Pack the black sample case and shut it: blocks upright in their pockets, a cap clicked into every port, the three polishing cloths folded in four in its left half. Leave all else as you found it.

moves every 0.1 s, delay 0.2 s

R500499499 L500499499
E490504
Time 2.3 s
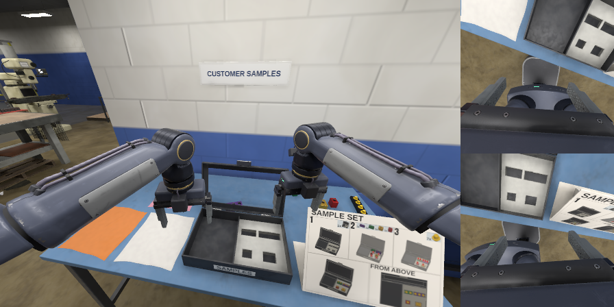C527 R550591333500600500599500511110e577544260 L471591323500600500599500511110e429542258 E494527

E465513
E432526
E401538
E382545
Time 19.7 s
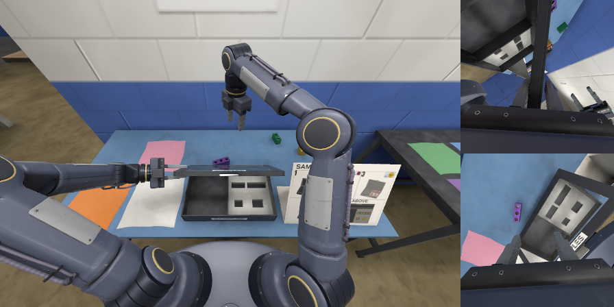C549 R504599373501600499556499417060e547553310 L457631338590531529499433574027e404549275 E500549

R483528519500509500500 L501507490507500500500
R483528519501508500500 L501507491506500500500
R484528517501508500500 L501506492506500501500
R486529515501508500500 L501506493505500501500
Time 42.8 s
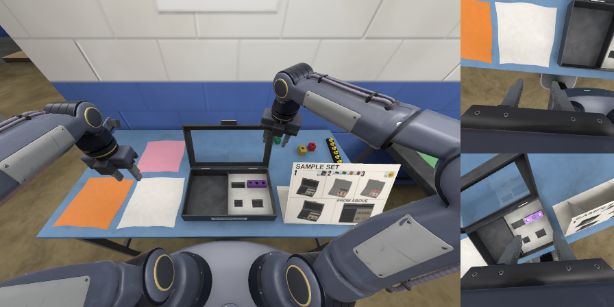C549 R541595347505599516595500470055e578536270 L421606316500600500600500501050e426535239 E500549

hold
hold
hold
B500498501
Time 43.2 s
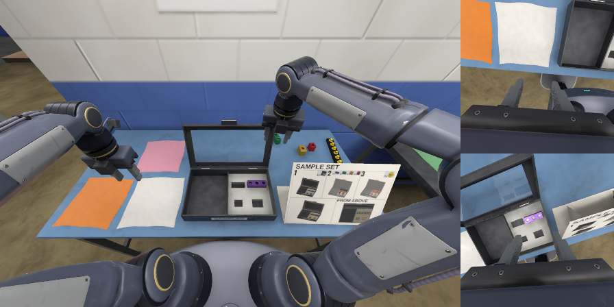C549 R541594348505599517597500475055e578536270 L421606316500600500600500501050e426535239 E500549

R500499499 B499491507
B497481516
B495469525
B494459533
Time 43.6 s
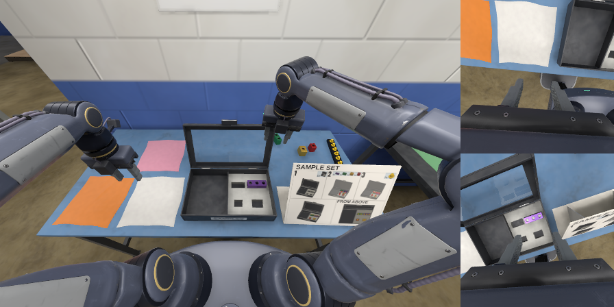C549 R541594347505599516597499474055e579536270 L421607316501600500600499501050e427535238 E500549

B494450540
B494444545
B493439549
B493435553
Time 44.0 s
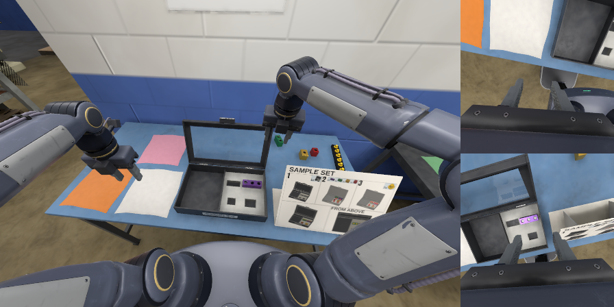C549 R541594348505599517597500474055e576536269 L421606316500600500600500501050e423535241 E500549

B493434554
B493437550
B492439549
B493445545
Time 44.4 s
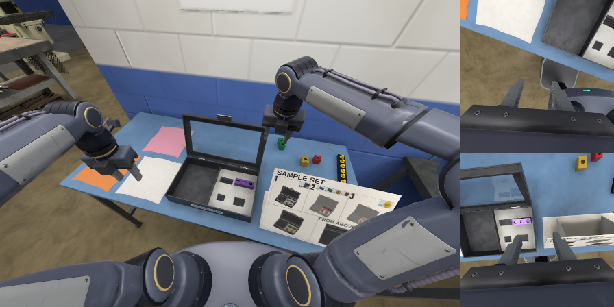C549 R541594348505599517597500474055e578536271 L421606316500600500600500501050e426535239 E500549

B494454537
B495463530
B497474521
B498486511
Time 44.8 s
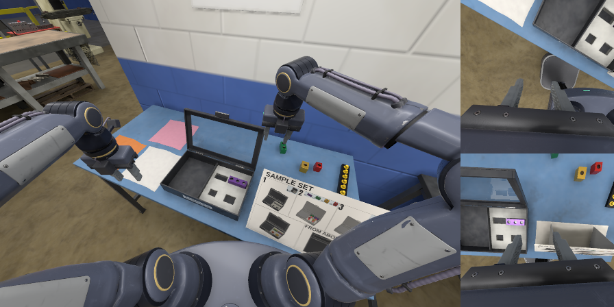C549 R541594348504599517597500474055e577536271 L420606316500600500600500501050e425535239 E500549

hold
hold
hold
hold
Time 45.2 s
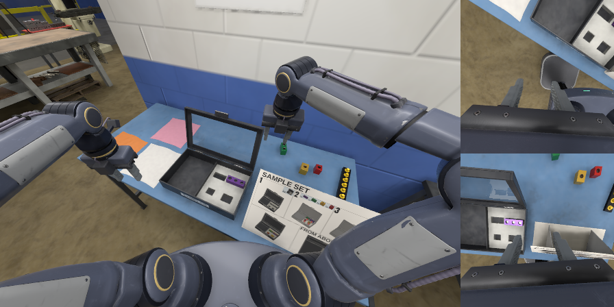C549 R541594348505599517597500474055e578536271 L421606316500600500600500501050e426535239 E500549

hold
E493500
E471500
E441500
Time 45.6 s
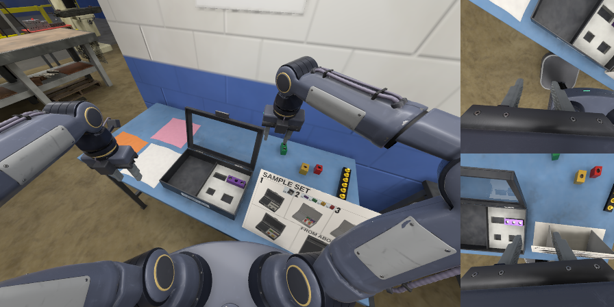C549 R540594348505599517597500475055e578536271 L420606315500600500600500502050e426535238 E500549

E419500
E416500
E436500
hold
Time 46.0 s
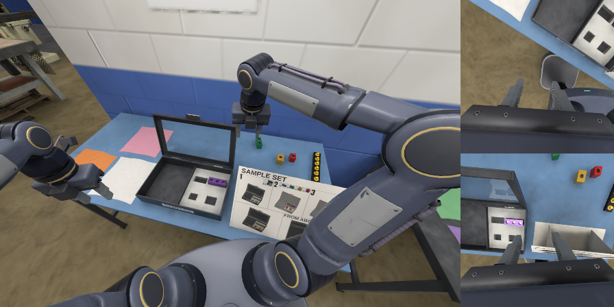C549 R505594354500599517600500503055e563536291 L399606289500600500595500530050e427535216 E483549

hold
hold
hold
hold
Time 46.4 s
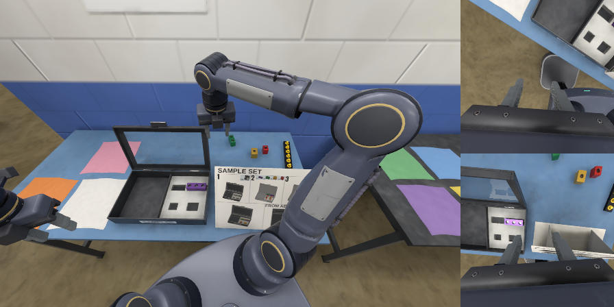C549 R490594354498599517599500516055e555536298 L393606276500600500591500542050e429535207 E476549

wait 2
R503501503501500500500
R506503508502499500500
R510505515503499501500
R514507522504499501500
R518509529505498501500
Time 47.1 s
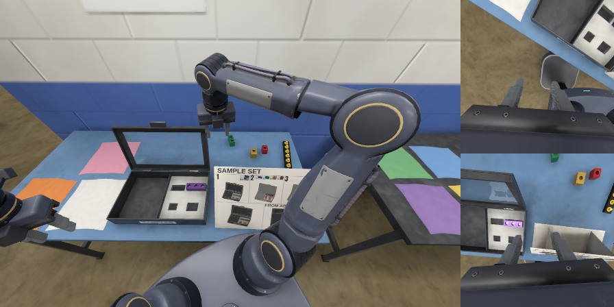C549 R491595356497598519599499517055e555536298 L393606275500600500591500542050e429535207 E476549

R521511535506498501500
R523513539507498502500
R523513539507498502500
R521515538507498501500
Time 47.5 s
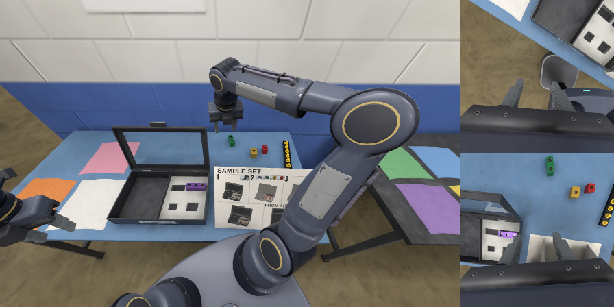C549 R499599370495596526598500519055e557537300 L393606275500600500591500542050e429535207 E476549

R519517538506499501500
R514520536505499501500
R509524535505499501500
R503528533504499501500
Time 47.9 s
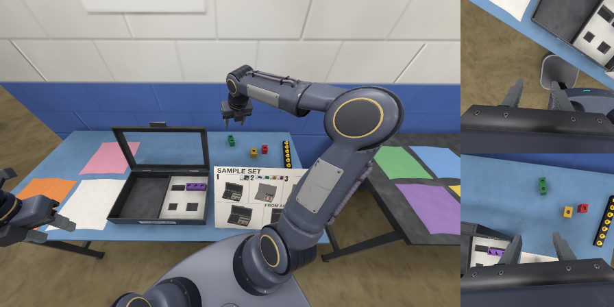C549 R507606387492594534598500521055e557540305 L393606275500600500591500542050e429535207 E476549

R500531531503500501500
R499533531503500501500
R498533531503500501500
R497534531503500501500
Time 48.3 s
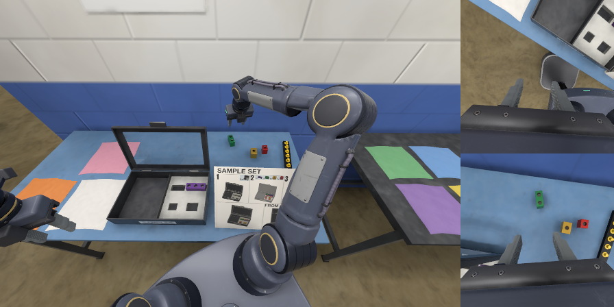C549 R508620402491592538597500522055e553545317 L393606275500600500591500542050e429535207 E476549

R496534531503500500500
R496534530503500500500
R497533527503500501500
R498532524
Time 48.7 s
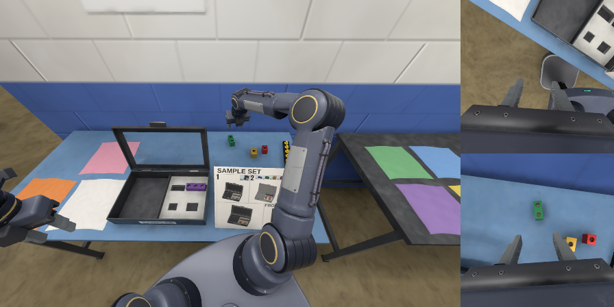C549 R507634416491590542597500523055e549555329 L393606275500600500591500542050e429535207 E476549

R497531521e494526522
R497530517e494525520
R497528513e494522516
R497528511501500500500
